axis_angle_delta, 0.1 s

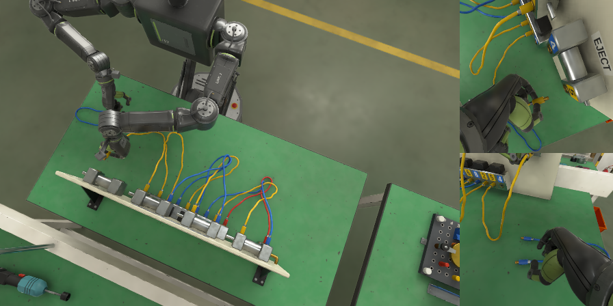R 379 -133 916, -9 50 -86, 99 -5 -13, 15, tips 17 26 107, 17 68 107, 7 43 74, -10 40 66, -22 39 59. L 590 -57 1040, 32 -68 -65, 1 -69 73, 1, tips 17 -34 106, 18 -57 108, 7 -45 62, -10 -43 56, -22 -42 51. Base. Camera 653 462 2110, -22 -9 -97, -39 92 0

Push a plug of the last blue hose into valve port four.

right position: -1.1 1.4 -1.8; rotation: 0.08 -0.32 0.94 14.0; gripper: 1.5; thumb: 0.0 -0.1 0.0; index: 0.0 0.1 0.0; middle: 0.0 0.0 0.0; ring: 0.0 0.0 0.0; little: 0.1 0.0 0.0
left position: 0.3 0.0 0.0; rotation: 0.55 -0.79 -0.28 0.2; gripper: 0.0; thumb: 0.2 -1.2 -0.6; index: 0.2 1.1 -0.6; middle: 0.0 0.1 0.1; ring: 0.0 0.0 0.0; little: 0.0 0.0 0.0
base: 0.0 0.0 0.0
